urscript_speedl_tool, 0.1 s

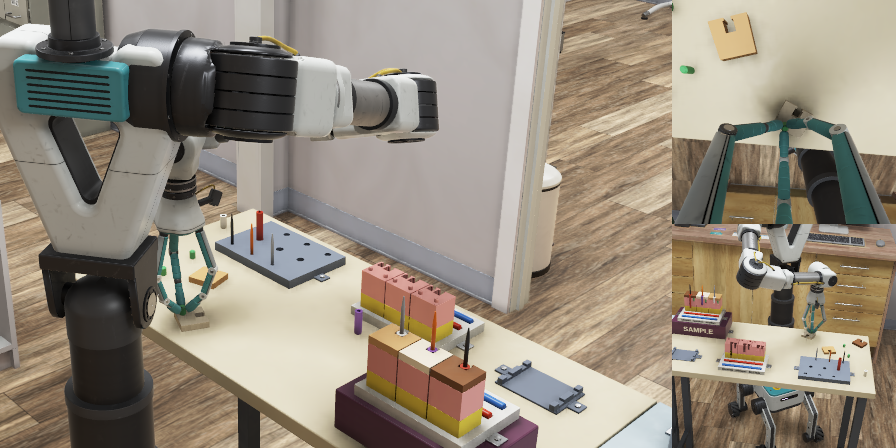R -232 872 1527, 0 100 0, 35 0 -94, 8, tips 0 -9 199, 10 5 199, -10 6 199. Base. Camera 902, 1 42 91, 100 -3 0

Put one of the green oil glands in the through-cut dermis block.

speedl(in_tool([0.000, 0.000, 0.000, 0.00, 0.00, 0.00]), a=5)
rq_move(255)
set_thumb([0.000, 0.000, 0.000])
set_index([0.000, 0.000, 0.000])
set_middle([0.000, 0.000, 0.000])
set_base([0.000, 0.000, 0.00])
